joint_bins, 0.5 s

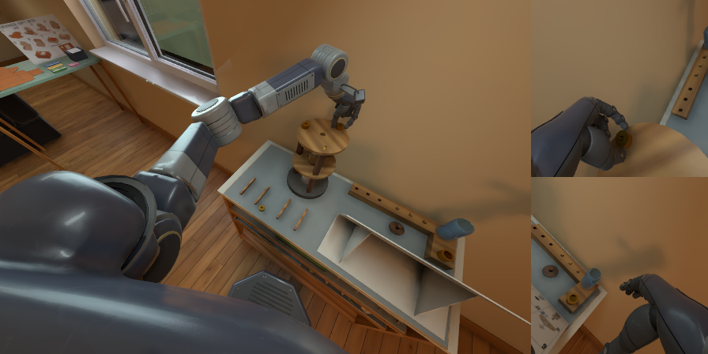R joints 86 57 -37 83 61 -96 -30, 392 -572 300, 0 0 -100, 100 0 0, 96, tips 15 -12 123, 21 106 124, 4 106 125, -13 107 122, -28 104 102. L joints 8 84 -66 51 72 -67 -4, 662 -17 324, 0 0 -100, -74 68 0, 13, tips 4 -27 124, 26 -65 126, 6 -45 69, -10 -42 62, -22 -41 56. Torso joints 653. Base. Head 23 55. Camera 101 26 723, 53 23 -82, 39 -92 0

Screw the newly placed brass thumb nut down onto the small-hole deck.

128 128 128 128 128 128 128 255 128 128 128 128 128 128 128 128 128 128 128 128 128 128 128 128 128 128 128 128 128 128 0 131 117 126 125 139 126 128 128 128 128 128 128 128 128 128 128 128 128 128 128 128
